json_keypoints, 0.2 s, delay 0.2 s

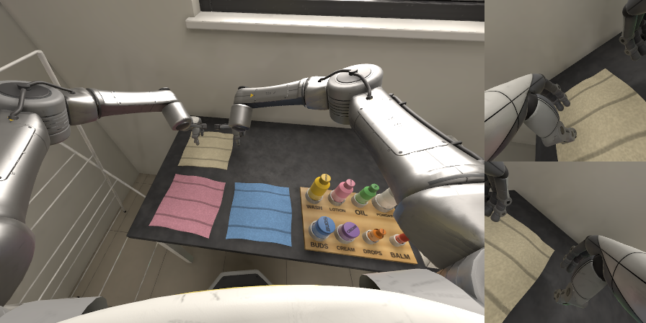R 732 -27 93, -1 0 -100, 100 -9 -1, 43, tips 14 21 134, 25 81 136, 7 80 135, -11 82 132. L 750 158 93, -1 0 -100, -100 9 1, 43, tips 14 -21 134, 25 -81 135, 7 -81 135, -12 -81 132. Base. Head -4 52. Camera 133 -4 693, 61 -4 -79, -7 -100 0
{"right": {"points": [733.1, -26.6, 212.9, 701.0, -23.7, 93.1, 763.6, -29.7, 92.7], "thumb": [13.8, 21.3, 134.2], "index": [24.6, 80.5, 135.6], "middle": [6.8, 80.5, 135.4], "ring": [-11.4, 81.5, 131.5]}, "left": {"points": [751.2, 158.2, 212.8, 718.7, 161.2, 93.1, 781.8, 155.2, 92.6], "thumb": [13.7, -21.2, 134.3], "index": [24.9, -80.8, 135.4], "middle": [6.5, -80.8, 135.2], "ring": [-11.5, -81.4, 131.6]}, "base": [0.0, 0.0, 0.000], "head": [-0.069, 0.908]}

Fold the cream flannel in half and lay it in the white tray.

{"right": {"points": [739.5, 22.0, 179.2, 705.5, 27.1, 59.2, 773.5, 16.1, 59.3], "thumb": [12.8, 18.3, 134.2], "index": [24.6, 83.5, 135.6], "middle": [6.8, 83.4, 135.4], "ring": [-11.4, 84.5, 131.5]}, "left": {"points": [768.6, 207.2, 179.8, 734.6, 212.8, 59.7, 802.9, 201.7, 59.8], "thumb": [13.7, -18.2, 134.3], "index": [24.9, -83.8, 135.4], "middle": [6.5, -83.8, 135.2], "ring": [-11.5, -84.4, 131.6]}, "base": [0.0, 0.1, 0.000]}
